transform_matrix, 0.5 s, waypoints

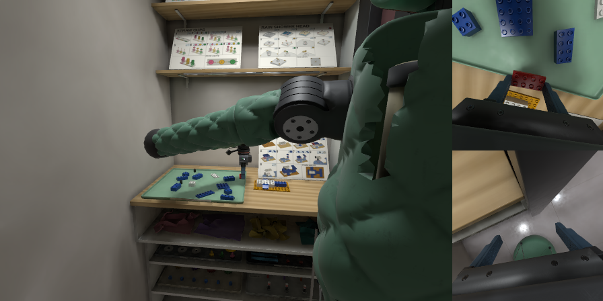R 423 -61 24, 34 0 -94, 0 -100 0, 110. L 661 538 59, 0 1 -100, 96 28 0, 63. Base. Camera -505 241 472, 92 31 -22, 32 -95 0
right matrix: 0.940 -0.001 0.341 0.423 0.000 -1.000 -0.002 -0.061 0.342 0.002 -0.940 0.024; gripper: 0.110
left matrix: -0.275 0.961 0.000 0.661 0.961 0.275 0.006 0.538 0.006 0.002 -1.000 0.059; gripper: 0.063
base: 0.000 0.000 0.000

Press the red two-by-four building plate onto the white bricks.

right matrix: 0.943 -0.002 0.333 0.423 -0.002 -1.000 0.001 -0.061 0.333 -0.002 -0.943 0.025
left matrix: -0.175 0.985 0.001 0.674 0.985 0.175 0.002 0.451 0.002 0.001 -1.000 0.059; gripper: 0.052
base: 0.000 -0.001 0.000
